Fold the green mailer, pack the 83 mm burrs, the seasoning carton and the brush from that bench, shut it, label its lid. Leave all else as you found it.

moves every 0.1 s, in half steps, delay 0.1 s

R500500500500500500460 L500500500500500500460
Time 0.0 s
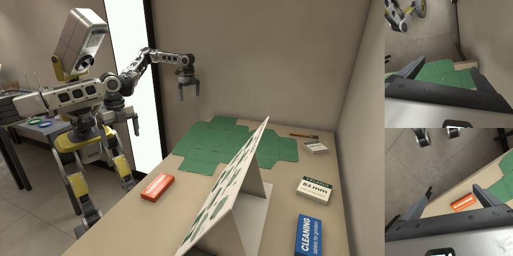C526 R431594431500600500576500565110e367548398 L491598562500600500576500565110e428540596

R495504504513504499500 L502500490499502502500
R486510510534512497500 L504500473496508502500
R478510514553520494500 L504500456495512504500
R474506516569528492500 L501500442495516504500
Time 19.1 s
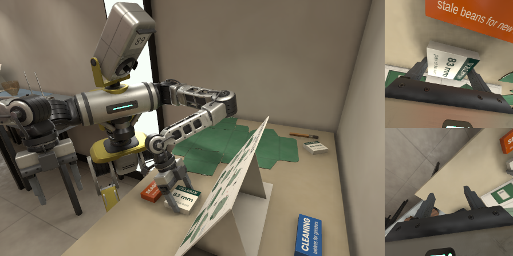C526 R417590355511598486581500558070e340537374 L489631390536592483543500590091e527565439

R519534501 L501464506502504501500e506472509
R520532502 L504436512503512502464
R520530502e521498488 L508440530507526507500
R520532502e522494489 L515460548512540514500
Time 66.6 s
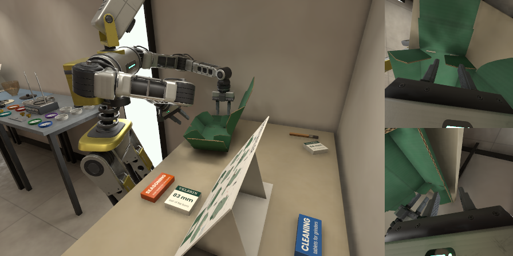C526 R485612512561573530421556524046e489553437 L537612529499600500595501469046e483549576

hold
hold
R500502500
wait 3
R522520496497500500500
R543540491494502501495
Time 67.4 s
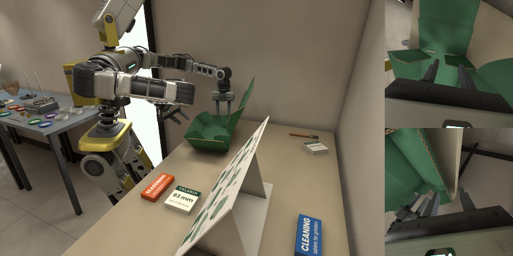C526 R485612512561574530420556524046e489553437 L537612529499600500595501469046e483549576

R546542491494500501500
R537536492
R533532491
R529528491500500500460
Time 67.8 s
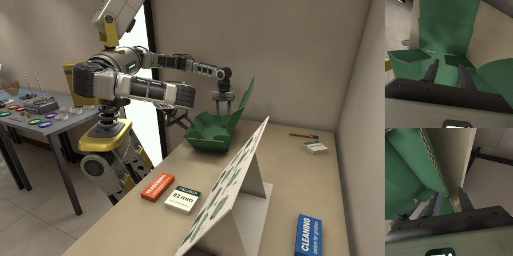C526 R494620510560575527420556522041e490555433 L536612529499600500595501469046e483549576

R519518494
R510506497
R503510500
hold
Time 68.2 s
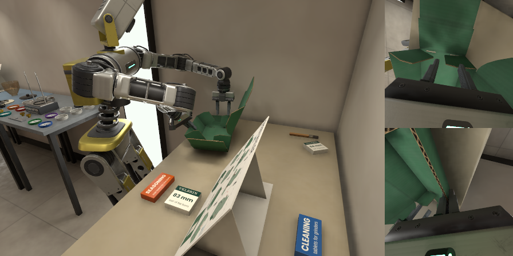C526 R498623508561574527421557522003e490556432 L536612529499600500595500469046e483549576

hold
R503510500501502506500
R507508497505502518500e504494483
R510506497508502530500e509486467
R512506496509502533500
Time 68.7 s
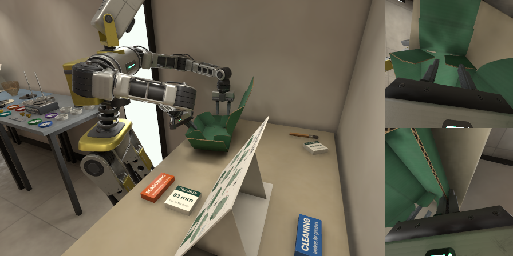C526 R499622508556578529417551523003e490555430 L536612529499600500595501469046e483549576

R512506496510502534500
R512508496510502534500
R511510495510502534500
R511510495510502534500 L500508503
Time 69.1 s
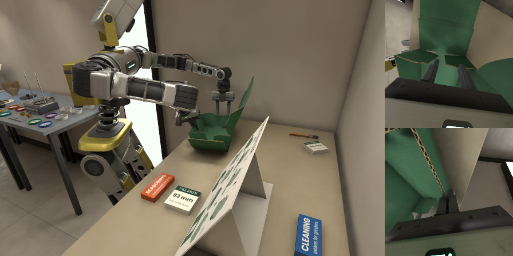C526 R501621508537587534408529525003e492551422 L536612529499600500595501469046e483549576

R510512497510502534500
R510516497510502531500
R508518496509502529500
R504520498506502519500
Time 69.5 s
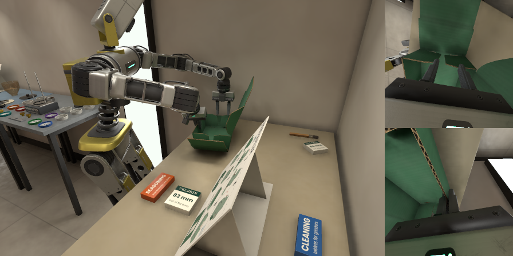C526 R504620507517591539404506526003e492551417 L536612529499600500595501469047e483549576

hold
hold
R498520499503502510500 L497506500500498503509
R501518498505502518500 L494504501500496503518
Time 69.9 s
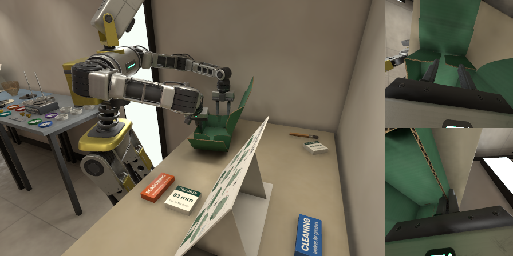C526 R505620507512591540404501526003e492551416 L536612529499600500595501469049e482549576

R501518498504502515500 L492506501
L489508505500498503509
L489508505
L489508505500500503508
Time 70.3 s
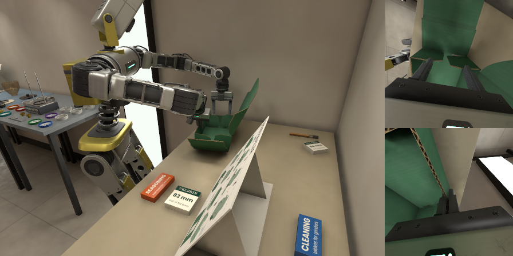C526 R505620507507591542404495526003e492552415 L534611530500600500596500471073e482549577

L490506503
L492508504502500504496
L492512504
R496518499 L492516504500500503490
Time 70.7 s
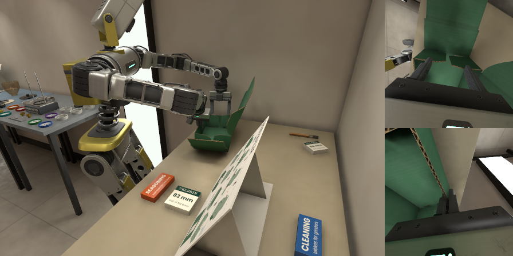C526 R505620507507591542404495526003e492552415 L533612530499600500596501471077e480549578

R494516501501502498500 L493520503
R493512500499502494500e502494504 L496522502502500501494
R493512500500502497500e502494504 L499524502
Re498506499 L499526502500500503495
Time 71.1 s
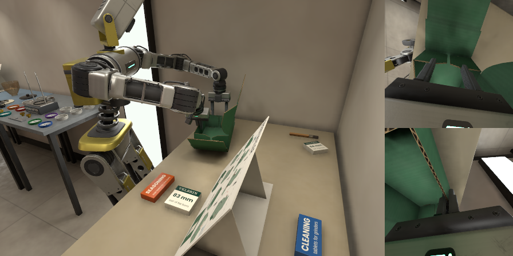C526 R505620507511591541404499527003e492551415 L532613530500600500596500471061e479550579

hold
L502526501
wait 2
R502502501500500500500
hold
